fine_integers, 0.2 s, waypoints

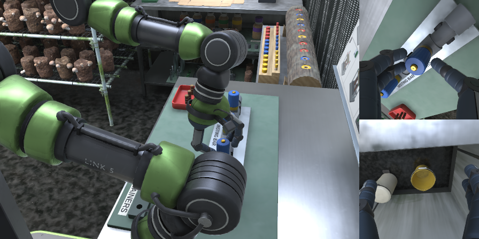R 625 -271 88, 0 0 -100, 100 0 0, 126, tips 0 -75 146, 12 74 147, -12 74 147. L 676 51 115, 25 19 -95, -77 -56 -31, 35, tips 0 27 145, 12 -26 147, -12 -26 147. Base. Camera 728 -549 617, -20 79 -58, 98 21 -4
62484,-27123,8751,-22200,-22199,23,12610,0,-7486,14559,1151,7364,14674,-1152,7364,14674,67572,5061,11494,-25377,12922,-2028,3542,0,2665,14492,1152,-2598,14665,-1151,-2577,14659,0,0,0

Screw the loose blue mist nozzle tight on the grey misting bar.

62466,-27108,8757,-22208,-22207,25,12610,0,-7483,14560,1152,7360,14675,-1151,7360,14675,67609,5002,11576,-27958,3925,-553,3573,0,2630,14524,1151,-2608,14659,-1152,-2588,14653,0,-4,1
